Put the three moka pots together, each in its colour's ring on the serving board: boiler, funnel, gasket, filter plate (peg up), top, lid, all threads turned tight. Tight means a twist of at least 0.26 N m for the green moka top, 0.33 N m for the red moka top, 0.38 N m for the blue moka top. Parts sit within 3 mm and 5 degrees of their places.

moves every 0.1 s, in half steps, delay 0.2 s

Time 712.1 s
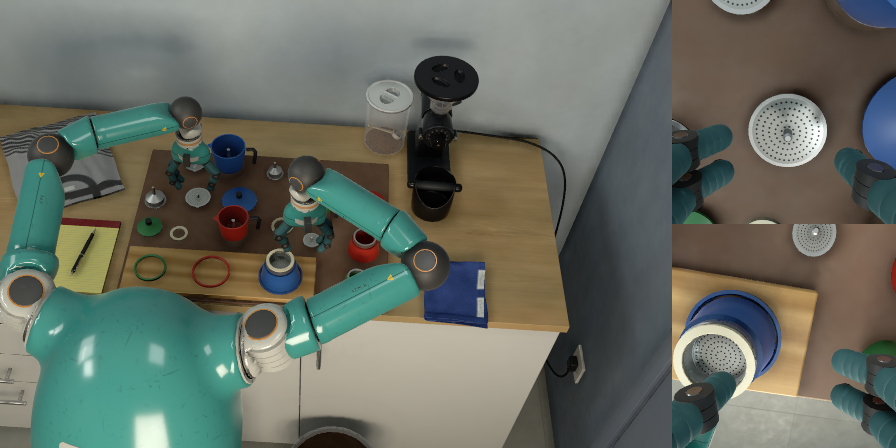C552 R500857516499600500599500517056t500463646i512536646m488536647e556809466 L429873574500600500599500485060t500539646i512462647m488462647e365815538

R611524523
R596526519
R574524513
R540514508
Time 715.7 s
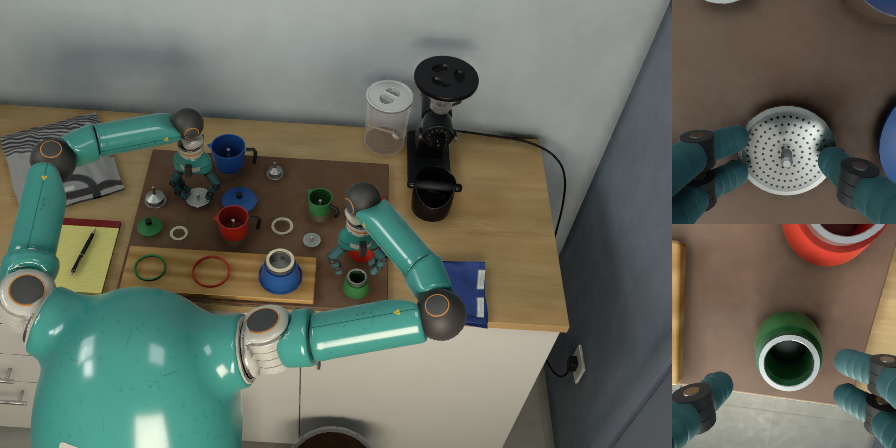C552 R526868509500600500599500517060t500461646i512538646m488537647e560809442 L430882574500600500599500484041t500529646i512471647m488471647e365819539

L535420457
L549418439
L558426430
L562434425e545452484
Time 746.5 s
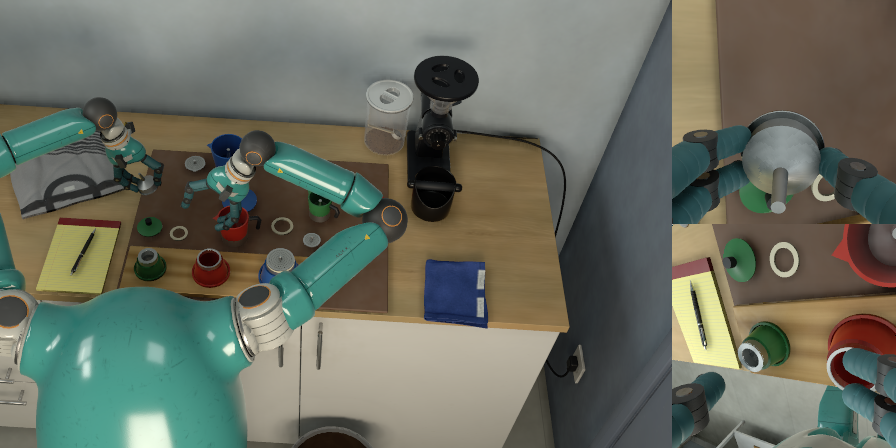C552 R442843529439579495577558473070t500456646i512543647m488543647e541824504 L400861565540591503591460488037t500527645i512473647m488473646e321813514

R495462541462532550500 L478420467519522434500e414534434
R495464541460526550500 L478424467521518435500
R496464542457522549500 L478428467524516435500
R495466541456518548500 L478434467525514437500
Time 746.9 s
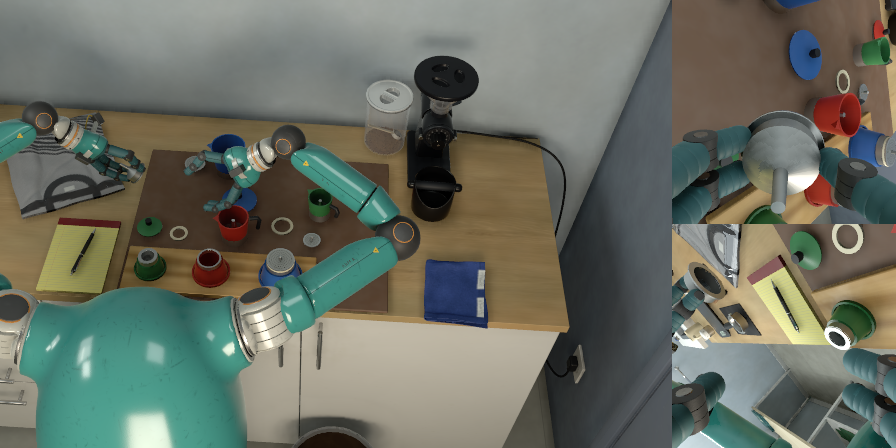C552 R440833538413550494543567440070t500456646i512543647m488543647e546829498 L396842557579561506559427466037t500527645i512473647m488473646e302820499

R491466539453514547500 L482434469528510437500
R478468538454510546500 L495436469528506437500
R462472533459506542500 L513442473525504442500
R443480520473502527500 L542464486517502463500e509550513
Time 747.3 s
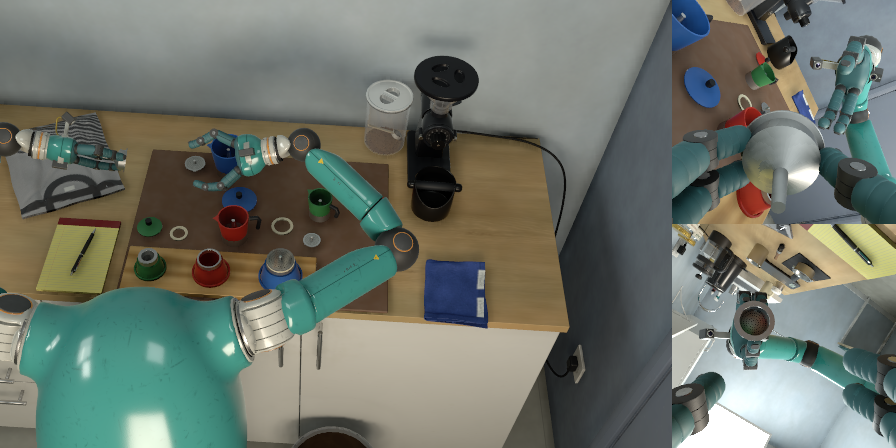C552 R438824547401514493513551415070t500456646i512543647m488543647e545840500 L394826550598517507519418445037t500527645i512473647m488473646e292833488

R434492504488500511500 L562486497508502484500e522522533
R456498498 L544496500
R486500498 L516500501
R499500498
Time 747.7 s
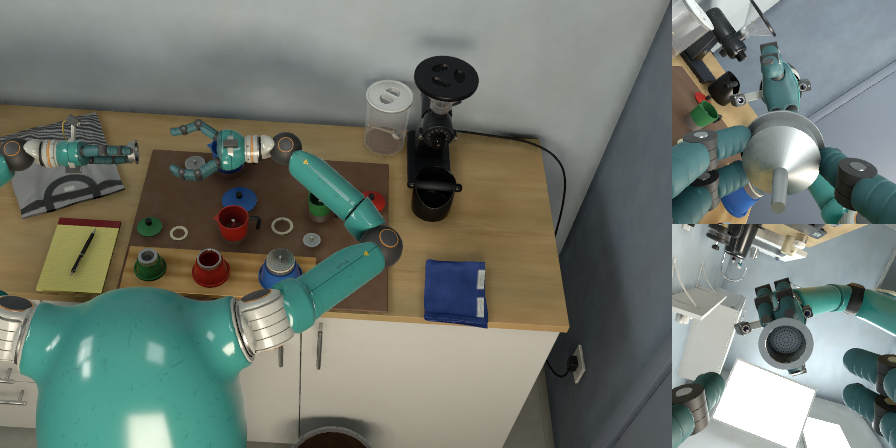C552 R426821549400500493506540409070t500456646i512543647m488543647e539846507 L403821548600500507504421438037t500527645i512473647m488473646e294839491

L500502500
hold
hold
R475498496t500508500i500492500m500492500
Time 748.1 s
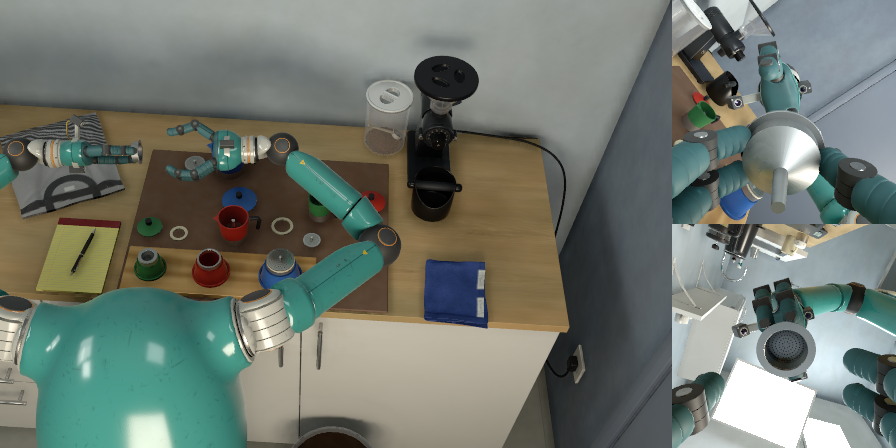C552 R426821549400500493506541409070t500456646i512543647m488543647e538846508 L403821548600500507504421438037t500527645i512473647m488473646e295839492

R452496493t500502500i500499500m500499500
R450496492502498499500t500506500i500495500m500495500
R458498494t500505500i500495500m500495500
R468498496i500495500m500495500
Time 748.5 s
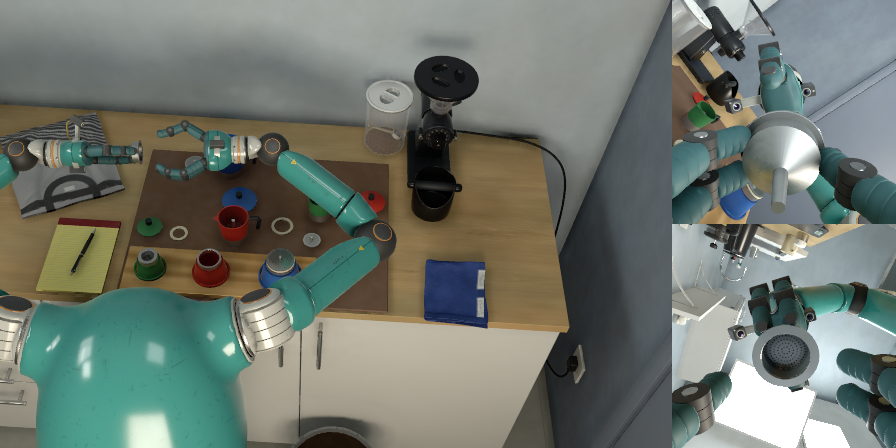C552 R419821548400500493507541409062t500460646i512539647m488539647e536845511 L403821548600500507504421438037t500527645i512473647m488473646e295840492

R475500496t500505500i500495500m500495500
R482500499t500502500i500498500m500498500
R487500499t500507499i500494499m500494499
R493500500t500502500i500498500m500498500
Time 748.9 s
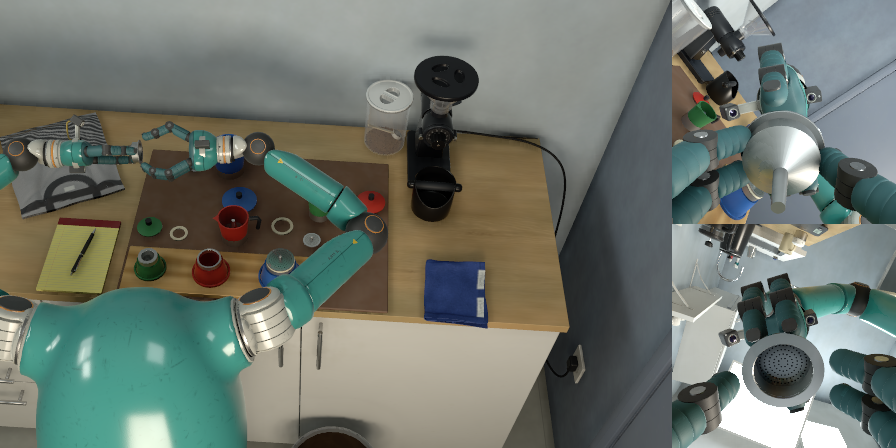C552 R412821548400501492507541409051t500466646i512534647m488534647e531844515 L403821548600500507504421438037t500527645i512473647m488473646e295840492

Rt500507499i500494499m500494499
Rt500499500i500500501m500500501
hold
Rt500499500i500501500m500497500
R500502500497500500500i500499500m500492500
Rt500504499i500496499m500496499
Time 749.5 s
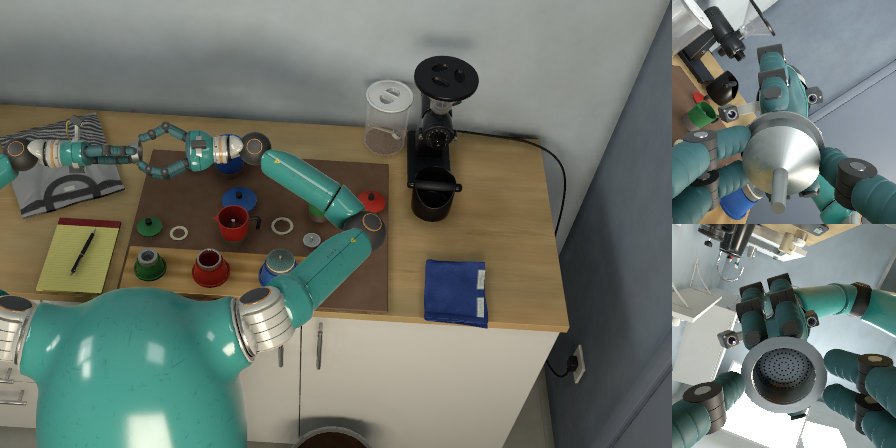C552 R411821548400501492507541409046t500468645i512531647m488531647e530844516 L403821548600500507504421438037t500527645i512473647m488473646e295839492

Rt500506499i500495499m500498499
Rt500507499i500495499m500498499
Rm500497499
R499500498t500504500i500496500
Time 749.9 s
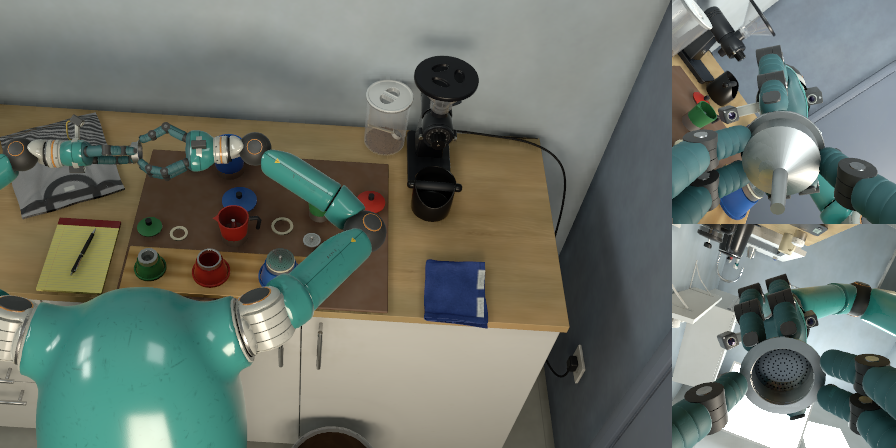C552 R411821548400501492507540409039t500472645i512528646m488527646e530844516 L403821548600500507504421438037t500527645i512473647m488473646e295839492

Rt500503500i500496500m500497500 L502500499
Rt500503500i500496500m500497500
Rt500503500m500497500
Rt500504499i500496499m500497499
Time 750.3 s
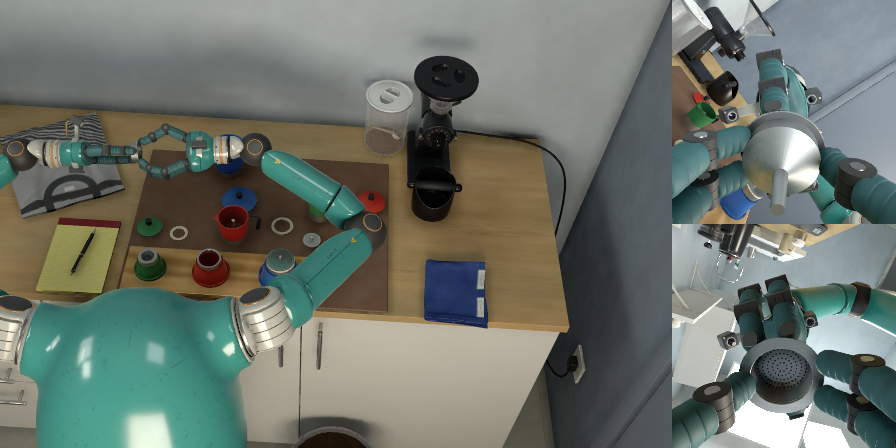C552 R411821547400501493507540409033t500475645i512526646m488525646e530844515 L403821548600500507504421438037t500527645i512473647m488473646e295839492

Rt500505499i500495499m500496499
Rt500506499i500495499m500495499
Rt500506498i500495499 Lt500492498i500508498m500507498
Rt500507498i500494499m500494499 L503500500500502500500t500497499i500503499m500503499
R497500500499502498500 Lt500501500i500499500m500499500
L503500500500502500500t500502500i500498500m500498500
L502500499t500503500i500497500m500496500
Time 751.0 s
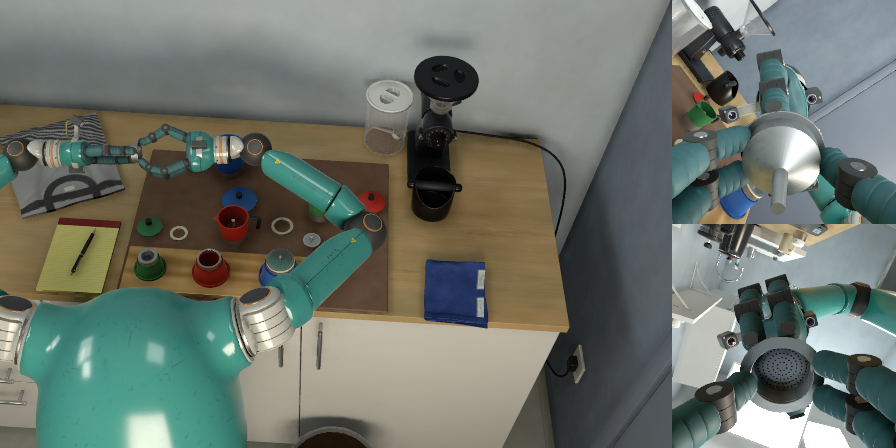C552 R411821547400501493507540409032t500475645i512524646m488524646e531844515 L403821548600500506504421439037t500527645i512473647m488473646e295840492

Rt500505499i500496499m500495499 Lt500504500i500496500m500496500
R506500501t500504499i500497499m500496499 L494500499t500504500i500496500
R537500503 L459500498498498501500
R568502502503498498500 L430504497494496505500m500499500
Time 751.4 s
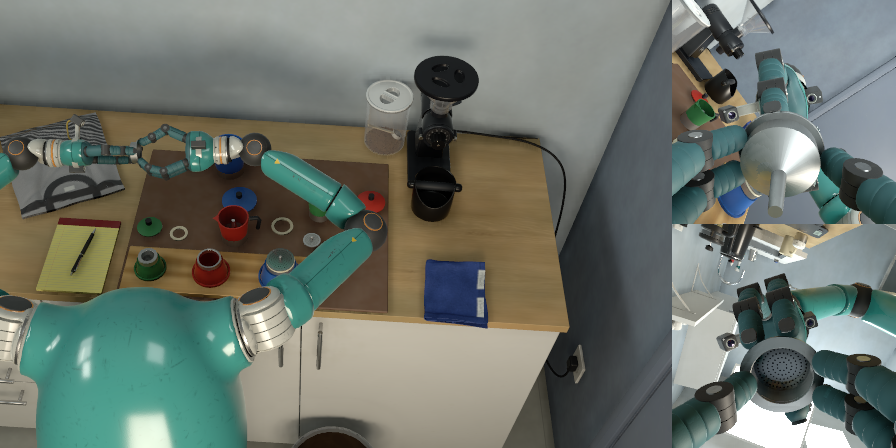C552 R411821547400502493507539408032t500475645i512524646m488524646e531843515 L403821548600500505503421439044t500531645i512470647m488470646e295840493

R578506488516496481500 L448522493478496521500m500499500
R570512471531494465500t500505499i500496500 L485540493460496540500t500501501
R549516462538492454500t500504499i500497500 L518546497451494548500
R531520458540490450500t500505499 L534548500449488552500
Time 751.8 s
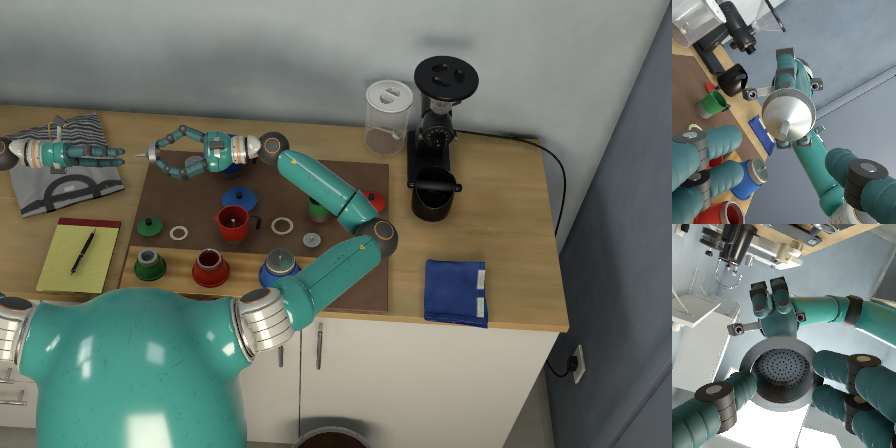C552 R423822547401508492510544411032t500475645i512524646m488524646e538842509 L393824547599508507510417445048t500533645i512467647m488468646e291835486

R521520457539486449500t500504499i500497499e505432489 L539548499451480551500
R518520454539482449500e494440499 L540548498453476552500
R518522454537478448500 L540552498456472552500
R520526456534474448500 L542556499459468552500
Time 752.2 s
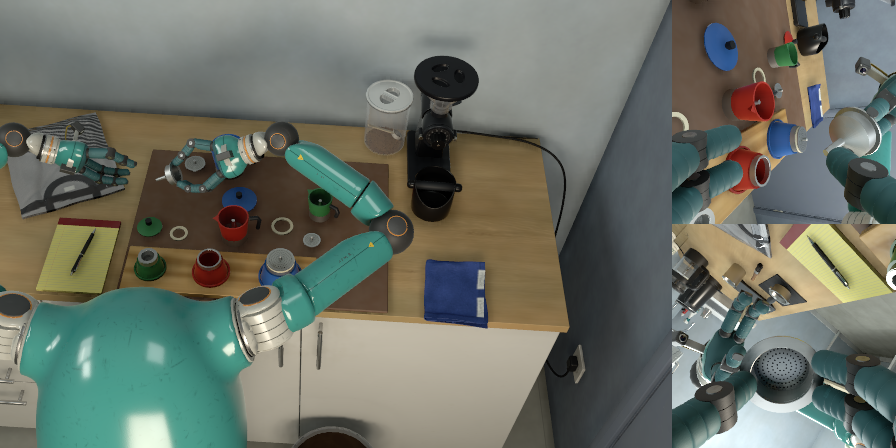C552 R431827538411545493536560429032t500475645i512524646m488524646e542826503 L399835547589545506546413481050t500534646i512467647m488468646e295821491

R518532457531472448500 L542560499462464553500
R517536455528470447500 L542562499466460552500
R517540455524466448500 L543564498472456553500
R517542455521464447500 L543566498475454553500
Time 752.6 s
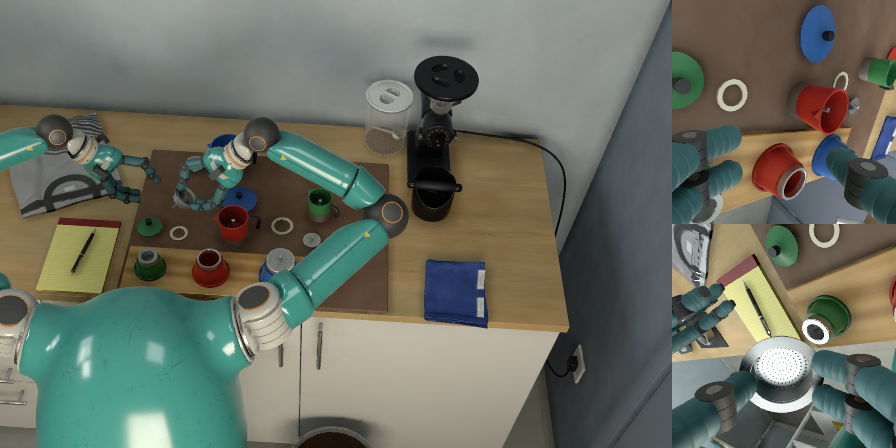C552 R437835526441581495575552459032t500475645i512524646m488524646e536816509 L408850546559581504577442525050t500534646i512467647m488468646e314806506

R517544453518462447500 L543566498479452553500
R516542454514464448500e436474542 L540564498485452551500e630468538
R513536463508468454500e440478537 L536556498490458544500
R510530470504474465500 L530546497494466536500
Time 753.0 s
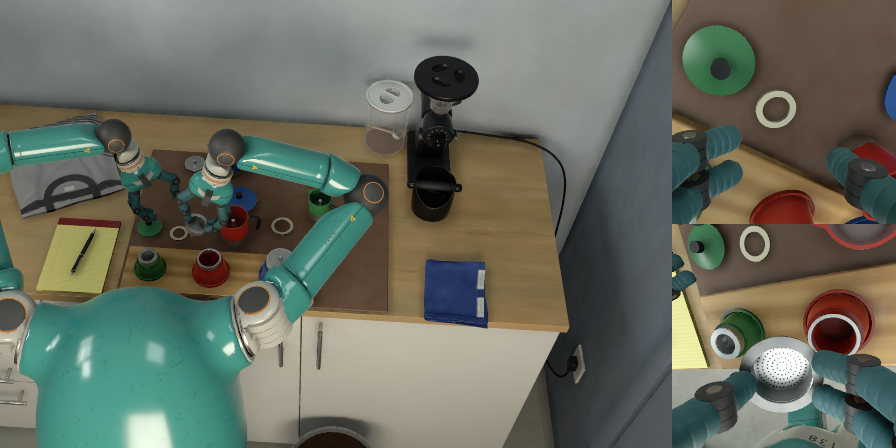C552 R441844517474596498596526486032t500475645i512524646m488524646e527813516 L416863546527596502579477556050t500534646i512467647m488468646e333800515

R506516481501486482500 L517526500498480521500
R501504494501496494500
hold
L500500497
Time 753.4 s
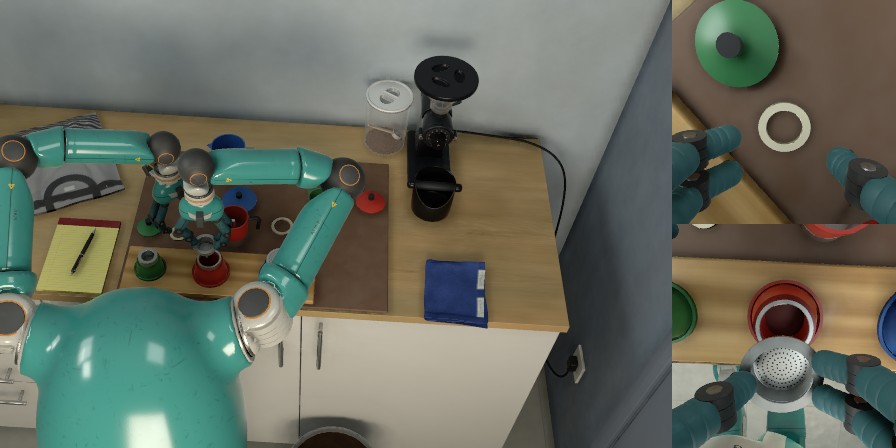C552 R445850511500600500600500506032t500475645i512524646m488524646e516809522 L422873546500600500566500575050t500534646i512467647m488468646e354798520

R500500500 L502500499
hold
hold
L501500502
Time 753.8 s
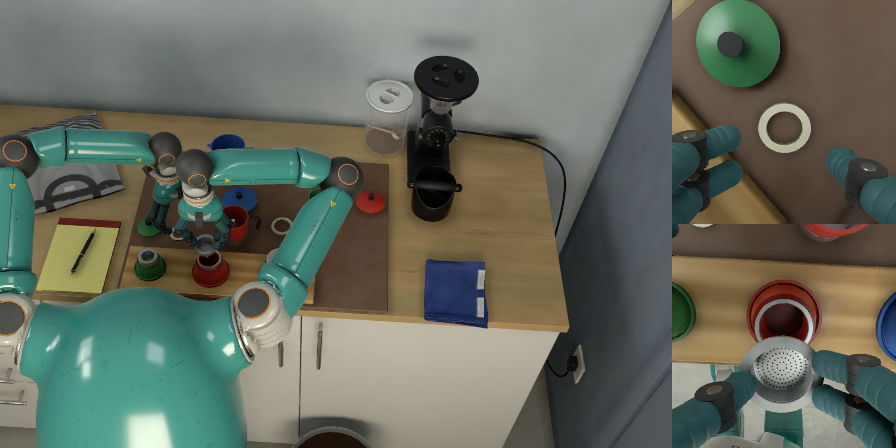C552 R444850511500600500600500506032t500475645i512524646m488524646e516809522 L422873546500600500566500576050t500534646i512467647m488468646e354798520

hold
hold
hold
R502522509 L499522498t500495500i500505500m500504501
R503542518 L498542497
